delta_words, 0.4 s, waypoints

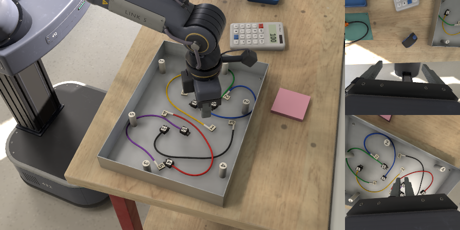R 33 706 559, 2 100 -1, 13 -1 -99, 11. L -53 609 951, 0 100 0, -41 0 -91, 110. Camera 784, -4 79 61, 100 5 0

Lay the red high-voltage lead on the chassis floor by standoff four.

R left 11 down 4 near 81 cw 9 tipright 1 L near 1
